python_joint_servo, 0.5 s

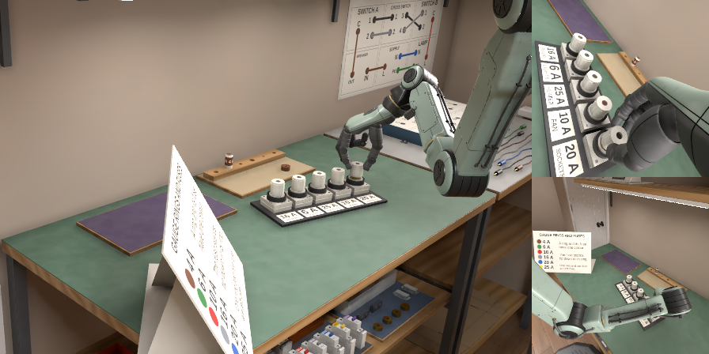R joints 52 15 101 35 -99 -59, 479 -307 89, 0 1 -100, 95 31 0, 26, tips 19 33 148, 31 77 150, 8 78 150, -13 49 74. Torso joints 724. Base. Camera -130 1282 723, 45 -81 -38, -86 -51 8
arm.servo_j([0.902, 0.260, 1.756, 0.610, -1.734, -1.026])
arm.gripper.move(0.026)
arm.move_thumb(0.019, 0.033, 0.148)
arm.move_index(0.031, 0.077, 0.150)
arm.move_middle(0.008, 0.078, 0.150)
arm.move_ring(-0.013, 0.049, 0.074)
torso.move(0.724)
base.move(0.000, 0.000, 0.000)

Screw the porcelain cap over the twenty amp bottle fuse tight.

arm.servo_j([0.791, 0.098, 1.972, 0.249, -1.471, -0.364])
arm.gripper.move(0.010)
arm.move_thumb(0.021, 0.052, 0.143)
arm.move_index(0.030, 0.069, 0.148)
arm.move_middle(0.008, 0.069, 0.147)
arm.move_ring(-0.013, 0.050, 0.068)
